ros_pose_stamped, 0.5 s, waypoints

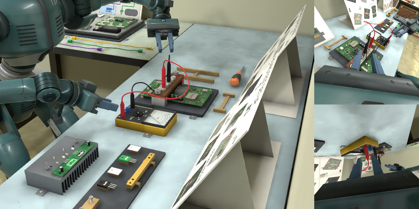R 458 -49 883, 22 83 -51, -97 26 1, 28. L 413 285 952, 60 -63 -50, -72 -69 0, 28. Base. Camera 1192 -788 1413, -54 71 -46, 80 61 0
right_pose: {position: {x: 0.4585, y: -0.0485, z: 0.8830}, orientation: {x: -0.528, y: 0.690, z: 0.304, w: 0.390}}
right_gripper: {position: 0.0279}
left_pose: {position: {x: 0.4126, y: 0.2849, z: 0.9522}, orientation: {x: 0.796, y: -0.339, z: 0.460, w: 0.198}}
left_gripper: {position: 0.0280}
base: {forward: 0.0000, left: 0.0000, turn_left: 0.000}

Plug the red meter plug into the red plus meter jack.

right_pose: {position: {x: 0.4380, y: -0.1207, z: 0.9280}, orientation: {x: -0.529, y: 0.691, z: 0.305, w: 0.387}}
left_pose: {position: {x: 0.3839, y: 0.3159, z: 0.9902}, orientation: {x: 0.796, y: -0.339, z: 0.460, w: 0.198}}
base: {forward: -0.0002, left: -0.0003, turn_left: 0.000}
